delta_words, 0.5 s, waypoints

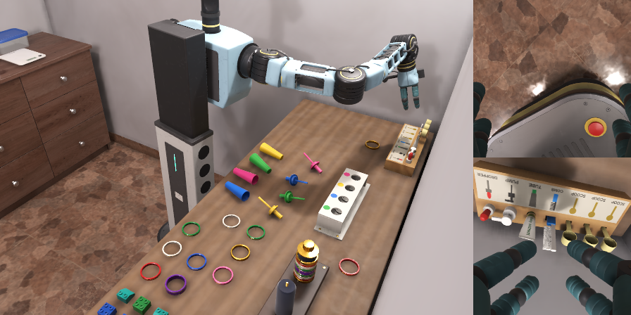R 637 668 1255, 33 94 -11, 33 0 94, 26, tips 19 -21 131, 19 21 131, -19 21 131, -19 -21 131. L -213 1235 1591, -22 97 10, 95 19 25, 112, tips 19 66 131, 19 -66 131, -19 -66 131, -19 66 131. Base. Camera 1665, 0 59 81, 100 0 0

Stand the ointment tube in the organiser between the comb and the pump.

R left 2 up 1 tipaway 0 close 1t500500500i500500500m500500500r500501499 L right 0 tipaway 0 B500500500
